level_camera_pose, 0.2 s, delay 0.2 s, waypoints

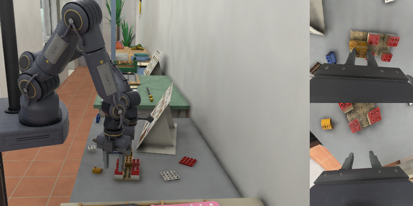R -126 521 920, 0 100 0, 96 0 -29, 46. L -87 543 1100, 0 100 0, 3 0 -100, 30. Base. Camera 619, 1 29 96, 100 -4 0
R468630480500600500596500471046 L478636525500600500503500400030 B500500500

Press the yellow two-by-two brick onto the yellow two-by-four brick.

R469631480 L478636524500600500502500400000 B500500501
